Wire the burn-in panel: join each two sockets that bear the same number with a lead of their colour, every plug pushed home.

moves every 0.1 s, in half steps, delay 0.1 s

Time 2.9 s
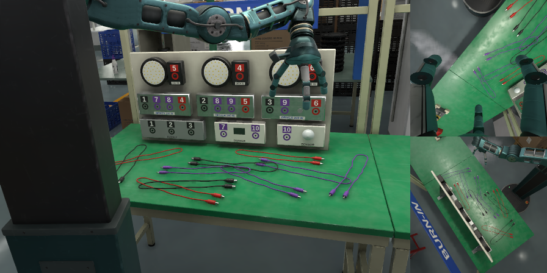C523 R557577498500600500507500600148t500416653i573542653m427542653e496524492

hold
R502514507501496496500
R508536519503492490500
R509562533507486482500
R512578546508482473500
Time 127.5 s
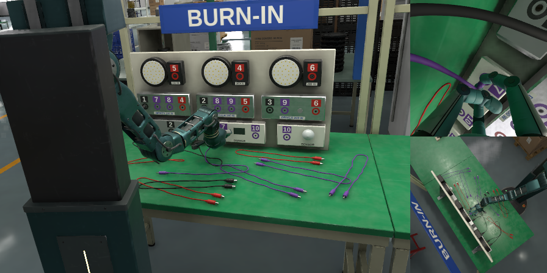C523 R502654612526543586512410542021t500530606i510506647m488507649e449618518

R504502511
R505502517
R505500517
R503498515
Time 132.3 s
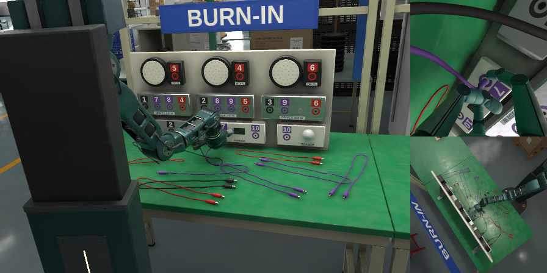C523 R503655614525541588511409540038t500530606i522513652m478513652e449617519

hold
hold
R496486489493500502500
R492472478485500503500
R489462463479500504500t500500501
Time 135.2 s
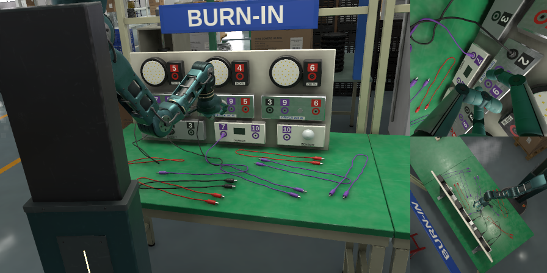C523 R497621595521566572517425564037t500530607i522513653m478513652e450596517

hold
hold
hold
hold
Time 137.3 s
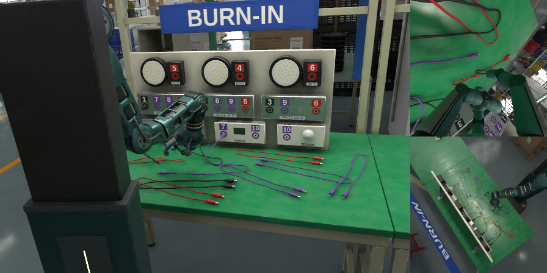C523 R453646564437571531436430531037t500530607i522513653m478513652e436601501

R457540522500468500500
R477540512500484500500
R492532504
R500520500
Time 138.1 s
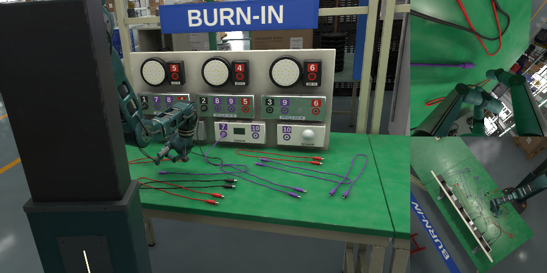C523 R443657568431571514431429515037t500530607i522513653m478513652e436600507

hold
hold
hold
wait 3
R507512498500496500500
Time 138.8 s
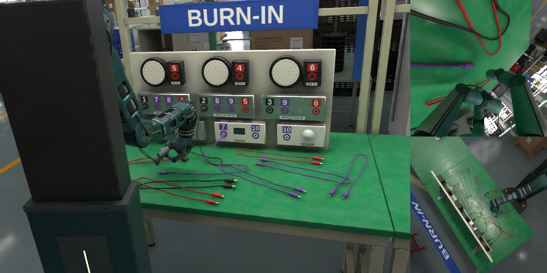C523 R443657568431571514431430515037t500530607i522513653m478513652e436600507

R512524494500490500500
R512534494500490500500
R509538495500492500500
R507536495500494500500
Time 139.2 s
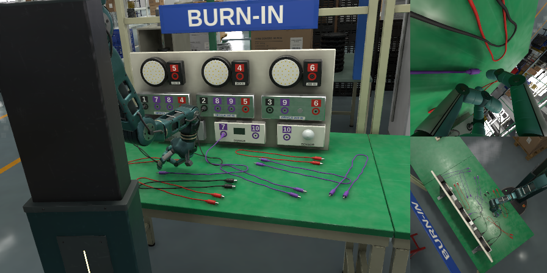C523 R445662567430571510430429511037t500530607i522513653m478513652e437599508

R503528497
R501520498
R500512500501500498500
hold
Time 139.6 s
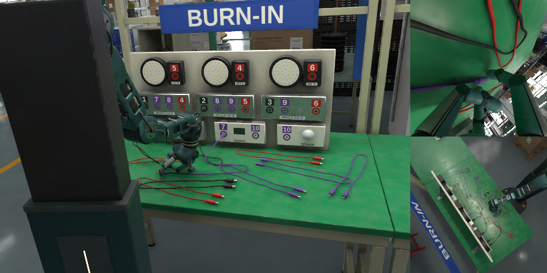C523 R445668567430571509430429509037t500530607i522513653m478513652e439598510

hold
hold
R500500500i487492499m514492498
Ri478487488m522487488
Ri478487487m522487487
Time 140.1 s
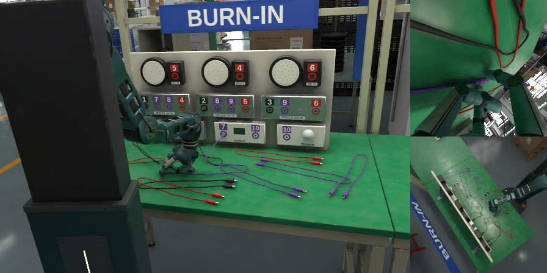C523 R445668567430571509430429509023t500530607i513508651m488507650e439598510

Ri479488485m521488485
Ri479488484m520488484
hold
hold
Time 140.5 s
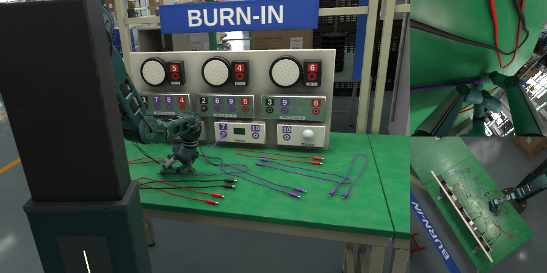C523 R445668567430571509430429509020t500530607i511507649m490506648e438598509

hold
Rt500500499
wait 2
R500488500
R500472500
R500450500
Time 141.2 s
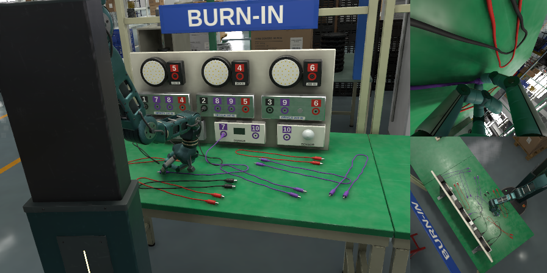C523 R445665567430571509430430509020t500530606i511507649m490506648e438598509

R500440500
R500456500
hold
hold
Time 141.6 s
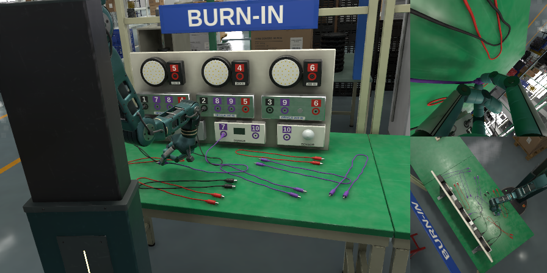C523 R445657566430571509429430509020t500530606i511507649m490506648e437599508

hold
hold
hold
R500480510499514504500
R498460522500528510500
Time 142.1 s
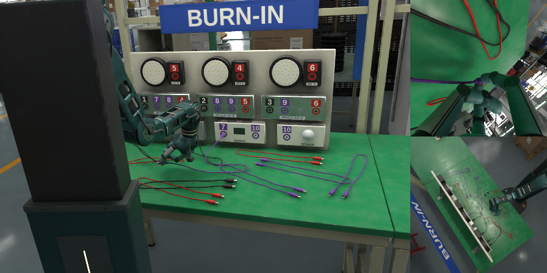C523 R445657567430571509430429509020t500530606i511507649m490506648e437599508

R496442530500542516500
R494432536501550518500
R494426539502554520500
R493424541505554519500
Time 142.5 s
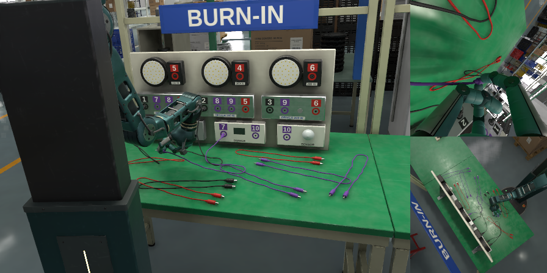C523 R445643574429563532444422530020t500530606i511507649m490506648e438599507

R490426541505554519500
R489430542506554518500
R485438547503556515500
R479448552498558512500
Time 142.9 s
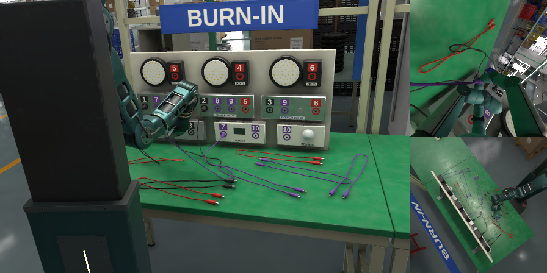C523 R443628584441553561470415544020t500530606i511507649m490506648e435600504

R474460558491556511500
R471472562488556511500
R470484563483554512500
R467492566480554512500
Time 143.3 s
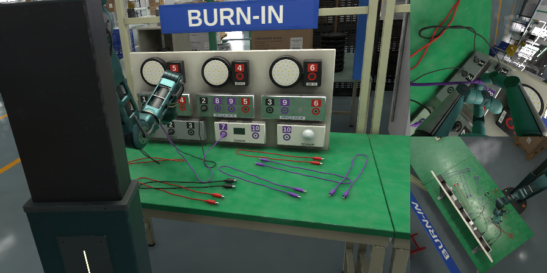C523 R438620595463553576494417555020t500530606i511507649m490506648e432600506

R468496569480552515500
R470498573481552518500
R476500575483546517500
R482500573487538516500
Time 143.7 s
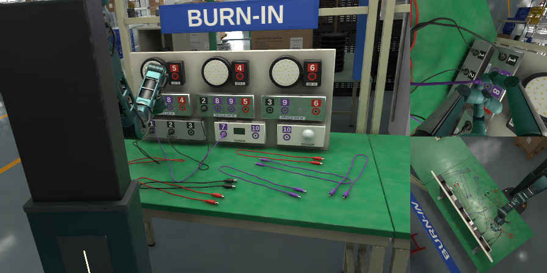C523 R431619612489563577529428563020t500530606i511507649m490506648e429595521

R496500563491524511500
R506498551496512505500
R508498535
R505500519
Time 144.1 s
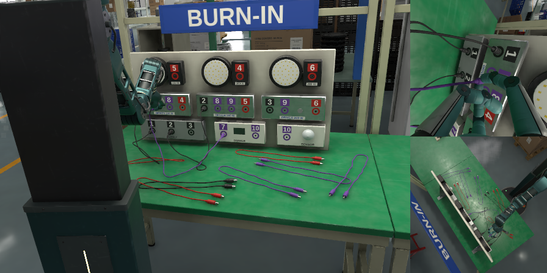C523 R431620624497567574543434561020t500530606i511507649m490506648e429590530

R502500507
hold
hold
hold
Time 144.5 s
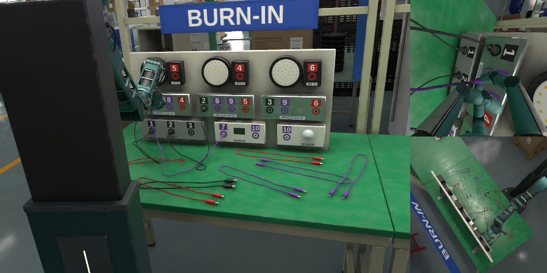C523 R431620626497566575543433561020t500530606i511507649m490506648e430588532

hold
R498506506499500502500
R494510511496498502500
R492512514494496501500
R492512514496494499500
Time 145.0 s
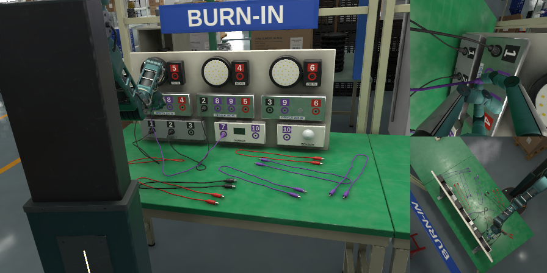C523 R431621627496568573543435563020t500530606i511507649m490506648e430587534

R494508511
R498504506499498502500
R499502504
R502500504
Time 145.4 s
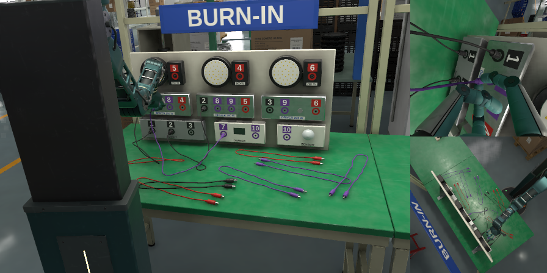C523 R430623629494569572541436565020t500530606i511507649m490506648e430585535

R501500506
R502500507
R502500507
R504500508
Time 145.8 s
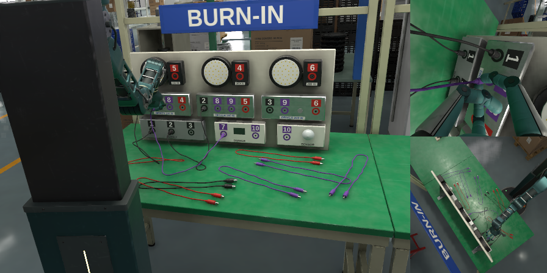C523 R430623631494569572541436565020t500530606i511507649m490506648e430584537

R504498508
R504498508
R502500507
R501500506
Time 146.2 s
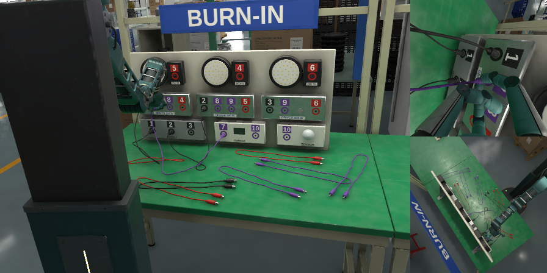C523 R431623632494569572541436565020t500530606i511507649m489506648e431583538

hold
hold
hold
hold
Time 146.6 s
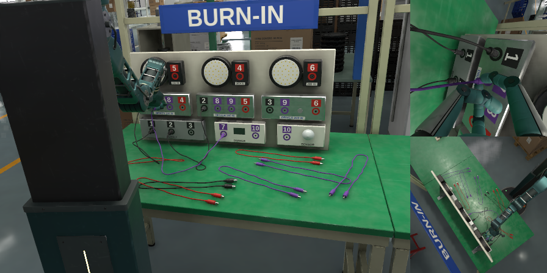C523 R431623633494569572541436565020t500530606i511507649m490506648e431583538

hold
R499498502498504499500
R497498503497508500500
R499500504497506500500
R501500506
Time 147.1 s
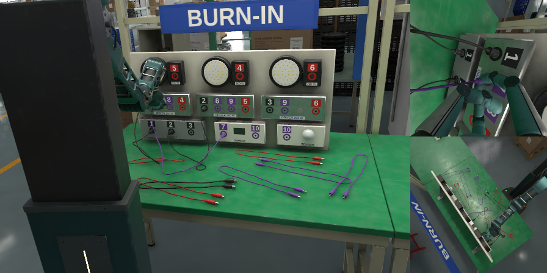C523 R431623633496570571543437565020t500530606i511507649m489506648e430583539

R504500508
R504500508
R504500508
R502500510
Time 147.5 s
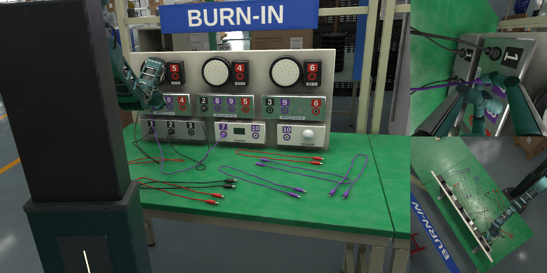C523 R431623633496571571544437565020t500530606i511507649m489506648e430582540

R502500507
hold
R500500503
R500500500
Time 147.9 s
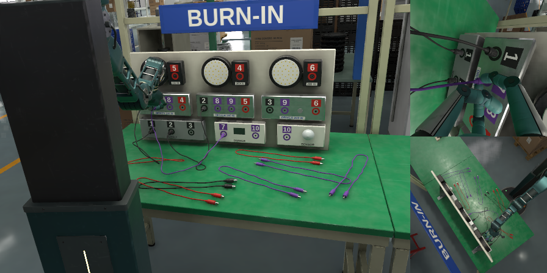C523 R431623633496571571544437565020t500530606i511507649m489506648e430582540

hold
hold
hold
Rt500500501i505503498m494503498
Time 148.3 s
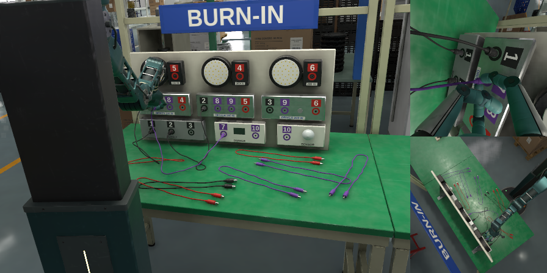C523 R431623633496570571544437564020t500530606i511507649m489506648e430582540

Ri511506498m489506498
Ri511506498m489506498
Ri514508501m486508501
Rt500500499i506503504m494503504
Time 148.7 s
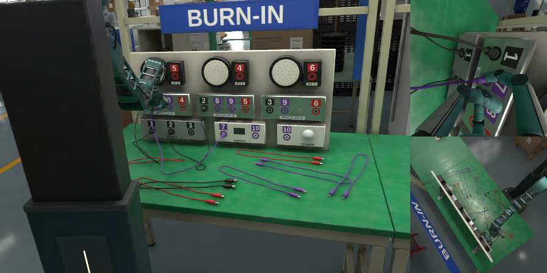C523 R431623633496570571544437564037t500530607i522513647m478512646e430582540

Ri501501505m499501505
Ri497499504m502499504
Rm503498502
Rt500500501i498499501m502499502
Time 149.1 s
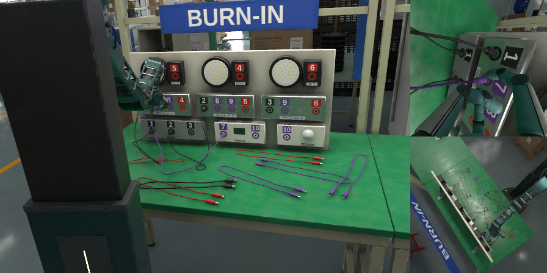C523 R431623633496570571544437564039t500530606i523513652m477513651e430582540

hold
hold
hold
R496502492
R495504483503500500500
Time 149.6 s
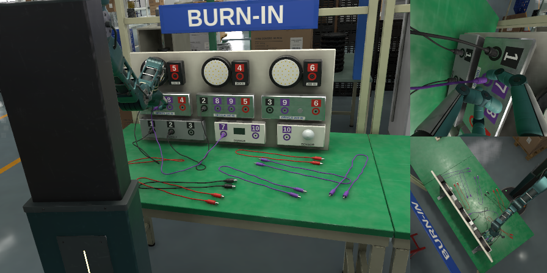C523 R430623633496570571544437564038t500530607i522513652m478513653e430582539

R493506479506500499500
R492506478506500499500
R491506480504500498500
R493506484504500498500
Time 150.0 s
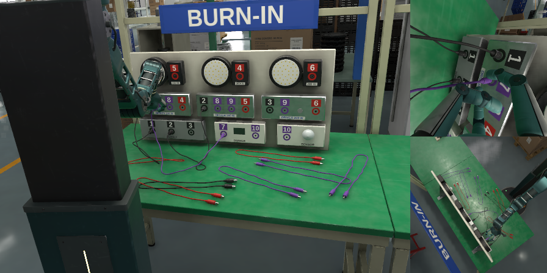C523 R429624629497568573543435562038t500530607i522513652m478513653e429587533

R496504489
hold
hold
hold
Ri487493500m514492499
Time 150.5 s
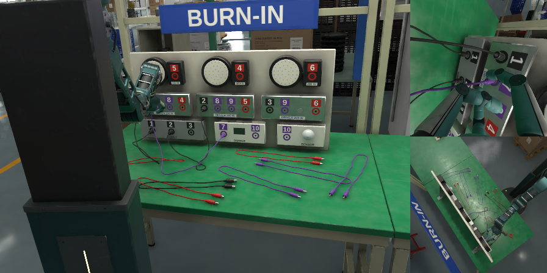C523 R428625627497567574543434561038t500530607i522513652m478513653e428589531

Ri479488490m522488489
Ri478487488m522487487
Ri481489487m518489487
R500502497500500500500i485491490
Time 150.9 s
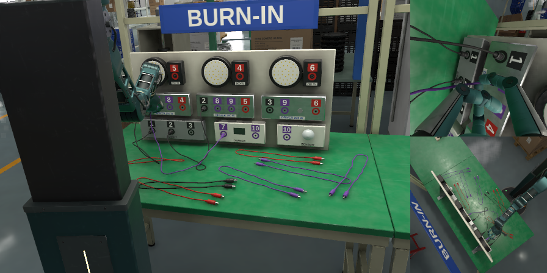C523 R428625628497567574543434561015t500530607i508505647m493504647e428588532

Rm514492490
hold
Rt500500499
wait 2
R500498500
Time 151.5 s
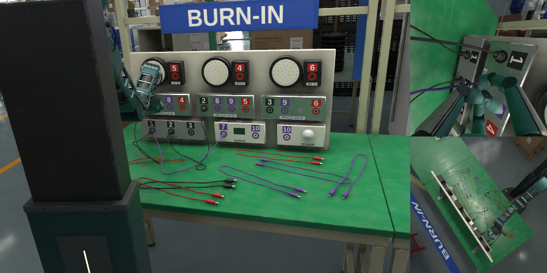C523 R429625628497567575543433561015t500530606i507504647m493504647e428589531

R502498504t500500501
R504498511
R505498519i481489485
R507498526i480489484m517490488
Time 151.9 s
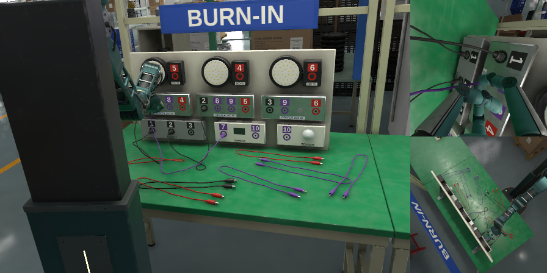C523 R429625629497567574543434562014t500530607i507504647m494504647e428587533

R509498530m519489484
R512500530m519489485
R512498533t500500499
hold
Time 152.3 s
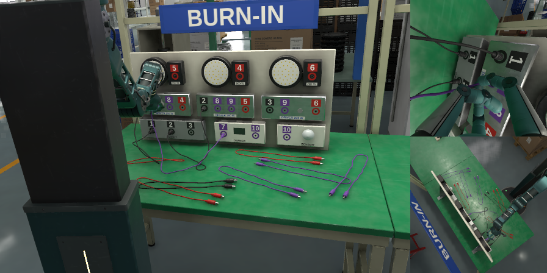C523 R429625630497568573543435562012t500530607i506503645m495503645e429585535

R509498533
hold
R509498530
R507498521
R504498508
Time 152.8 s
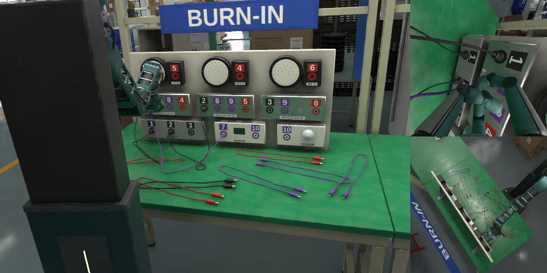C523 R429625630497568574543434562012t500530606i506503645m494503645e429586535

R500496500
R499496494
R499496492
R499498494
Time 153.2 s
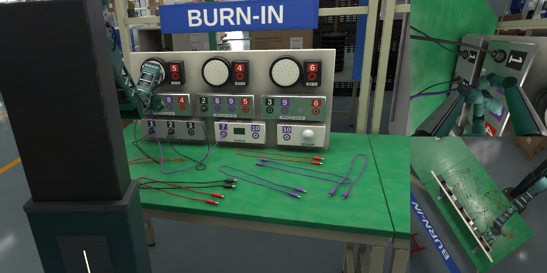C523 R429624629497567574543434561012t500530606i506503646m494503646e428587533

hold
hold
Ri501501504m498501504
Ri516509507m484509507
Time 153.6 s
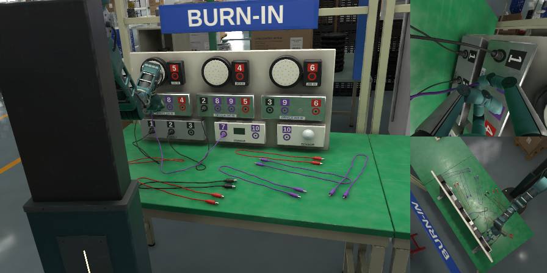C523 R429624629497567575543433561013t500530606i506503646m494503646e428587533

Ri519511507m484509506
Ri518510504
Ri507504501
Ri500500499
